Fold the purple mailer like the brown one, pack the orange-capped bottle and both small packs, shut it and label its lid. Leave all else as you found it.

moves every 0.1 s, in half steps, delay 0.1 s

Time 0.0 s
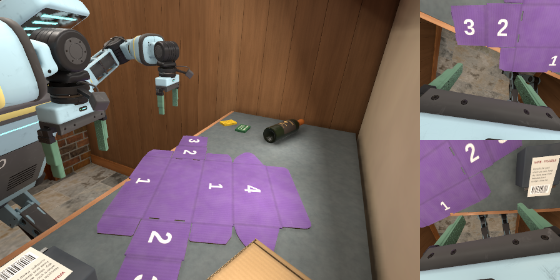C524 R436564362500600501471501404110e400523294 L461573481499600500471499404110e401522529

hold
R500496500 L500496500
R500488500e509508500 L500488500e499492502
R499474502e512508502 L500476500e499482502
R500464500e510498503 L500464500e499472502
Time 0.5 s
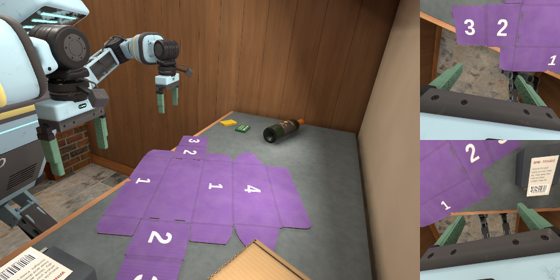C524 R436561362500600501471501404110e401523294 L461570481499600500471499404110e401520529

R500456500498500499500e507488504 L500454500e497462501
R500448500e506480506 L500448500499500497500e496454500
R500450500e502474505 L500452500e496454500
R500456500e500470504 L500456500e497454498
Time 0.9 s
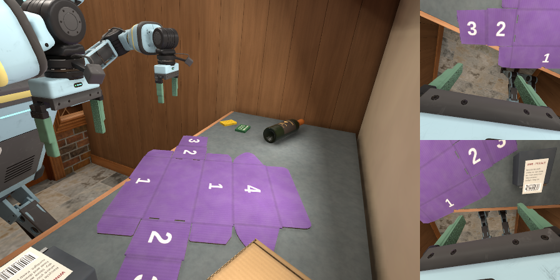C524 R436550362501600500471501404110e402519295 L461560481500600499471500404110e400511529

R500460500500500500500e498470503 L500458500e498456499
R500458500e498468503 L498456499e498454499
R500450500501500498500e495464504 L498452499e497450498
R497454501e495464504 L500454500e497450498
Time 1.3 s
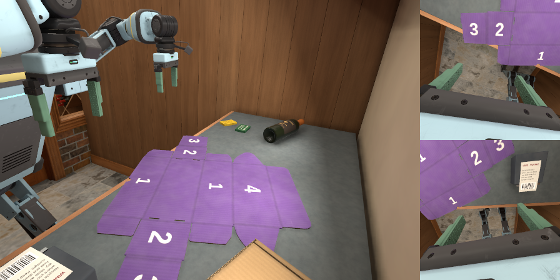C524 R436540362502600501471501404110e402512296 L461550481500600499471500404110e399500529

R497456501e494462506 L499456502e497450498
R500456500e493460505 L499456502e494448499
R500456500498500499500e492460507 L500456500e494448499
R500458500e490460506 L500458500498500499500e495448497
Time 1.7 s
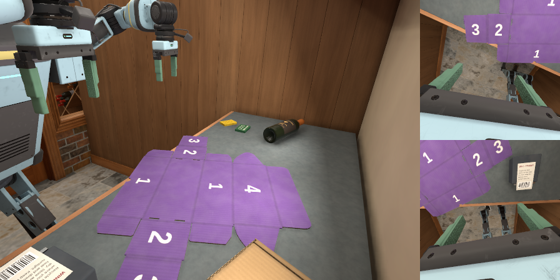C524 R436531362502600500471501404110e400503298 L461540482500600499471500404110e399489528

R500460500e487460507 L500460500e492446498
R497458501e486460508 L498456499e493444496
R500458500e484460507 L498458499e494442494
R500462500e483462509 L500462500e495444493
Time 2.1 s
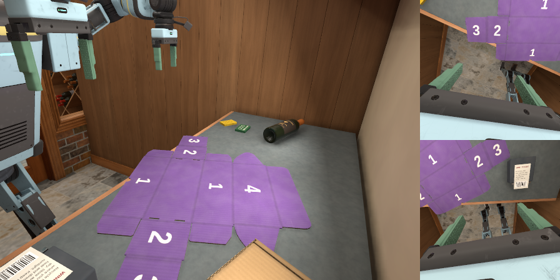C524 R436521362502600500471500404110e397494299 L460531482501600499471499404110e397477527

R500468500e482466511 L503466499e498446492
R503476499502500501500e478470511 L503474499502500501500e499446490
R504488497501500503500e481480510 L503488499501500503500e501456489
R504504497501500503500e492500507 L503502499501500503500e505480491
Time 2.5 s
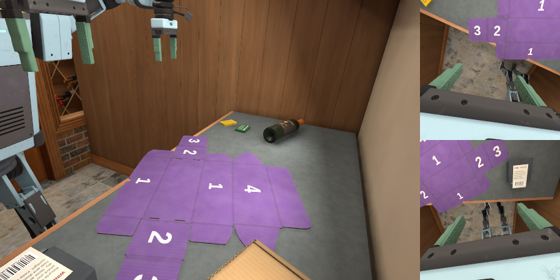C524 R436515362502600500471501404110e393488302 L461525481500600499471499404110e397466525

R503510499501500503500 L502508501e506500497
hold
R499492502
hold
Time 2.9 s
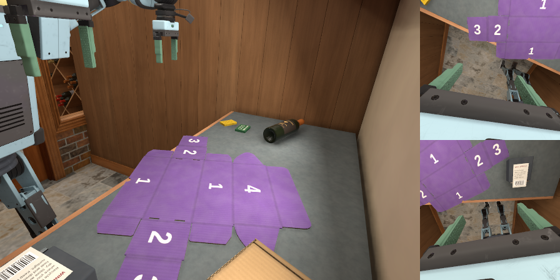C524 R436517362500600501471501404110e394489302 L461526482499600500471500404110e397466525

L498498499500500500500
B500501500
B501504500
B501508499
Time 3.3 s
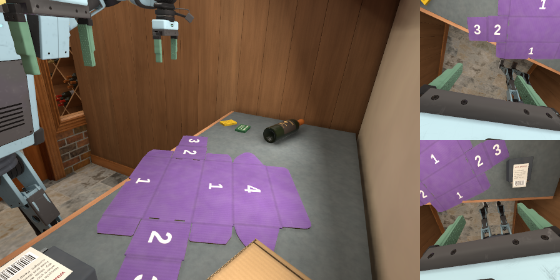C524 R437517362500600501471501404110e394489303 L461526482499600500471500404110e398466525

B501512499
B501515499
B502518498
B502521498
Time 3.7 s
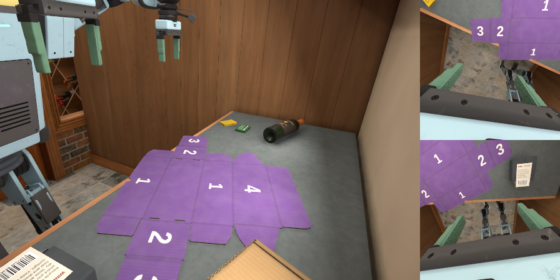C524 R439517368500600501471501404110e396489308 L464526487499600500470500405110e401466531

B503524498
B503526498
B503529497
B503531497
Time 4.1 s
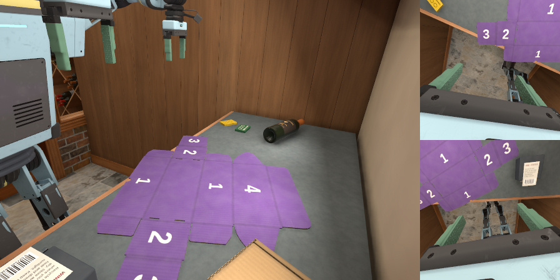C524 R443517377500600501470501405110e400489318 L469526496499600500470500405110e406466541

B504533497
B504535497
B504536496
B504538496
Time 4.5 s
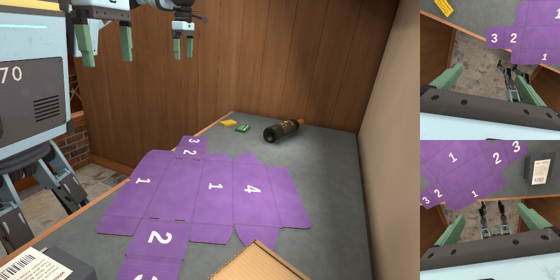C524 R449517390500600501469501405110e405489331 L476526509499600500469500405110e413466554

B504539497
B504539497
B504539496
B505539496
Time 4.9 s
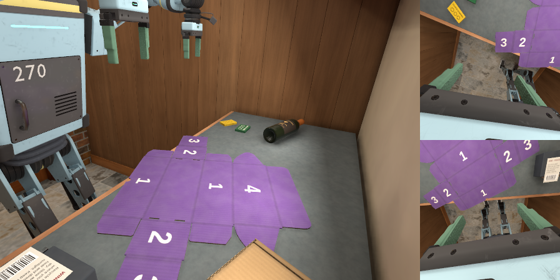C524 R455517404500600501468501405110e411489346 L484526523499600500468500405110e422466568

B505539496
B504539497
B504538497
B504536497
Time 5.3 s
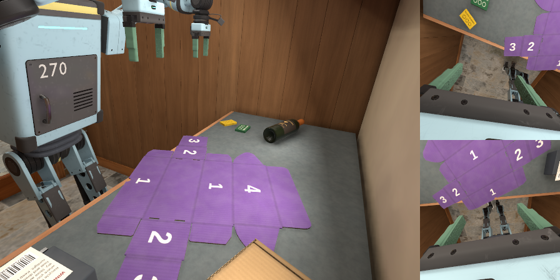C524 R462517419500600501467501406110e417489361 L492526537499600500467500406110e430466583

B504535496
B503533497
B503531497
B503529497
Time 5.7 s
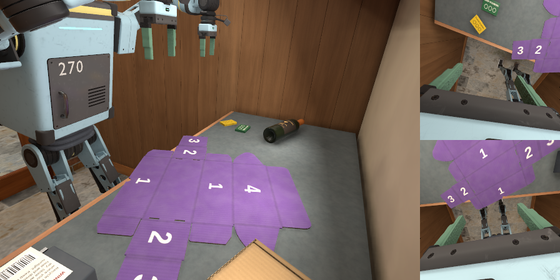C524 R468517431500600501466501406110e422489373 L499526549499600500466500406110e438466595

B503527497
B503524498
B503521498
B502518499
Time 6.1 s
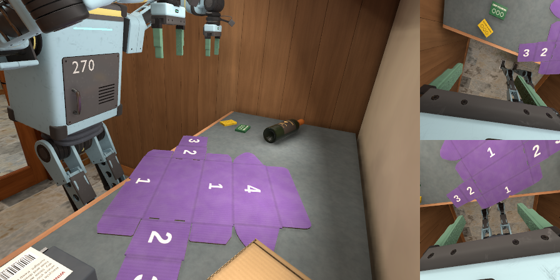C524 R473517440500600501465501406110e426489382 L504526558499600500465499406110e443466604

B501515499
L498498499 B501512499
B501508499
B501505499
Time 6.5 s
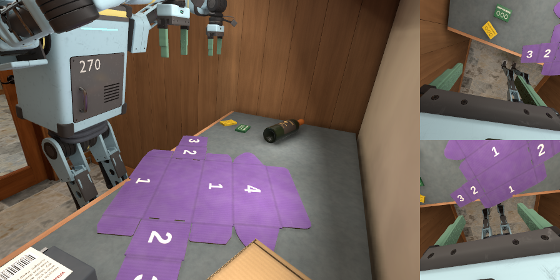C524 R475517444500600500465501406110e428489387 L507526562499600500465499406110e446466609

hold
hold
hold
hold
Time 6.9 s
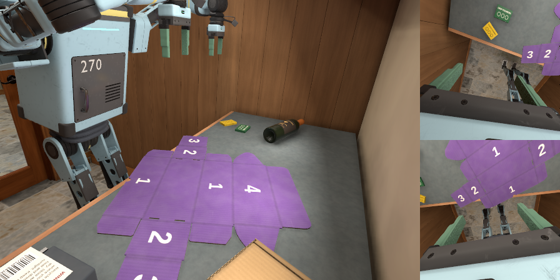C524 R475517444500600501465501406110e429489387 L507526562499600500465500406110e446466609

hold
R491534483525518521495e480512466 L496512491483500497495
R481564464551536540489e459538431 L490522481466500495489
R475574454565548548500e448574418 L488526473459500495500
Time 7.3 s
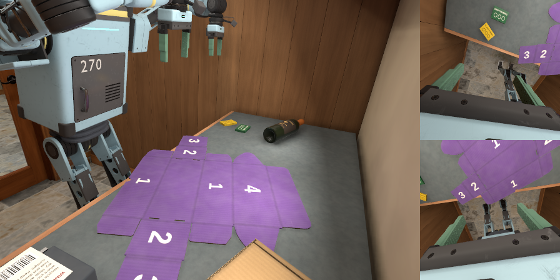C524 R473524441487597519453511413099e424493381 L506529560501599488465489407099e445472614

R474566456565554548495e444594425 L490520469456496496494
R476560457562558549500e434598431 L492516470455492495500
R481552460559562549494e425592437 L493516471455490498495
R487540458557566550500e417578444 L500510468456488501500
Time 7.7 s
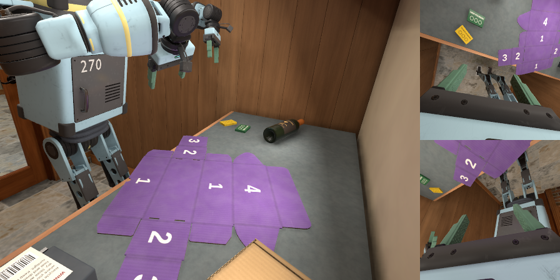C524 R468536432476569568416521450088e410513366 L504532554505590456468460414088e441495624

R491532454553570548495 L502508464455486502494
R498524451549570548500 L503504463458486506500
R502522451543570550494 L502506460460488510495
R508516454541568550500 L504504456464490514500
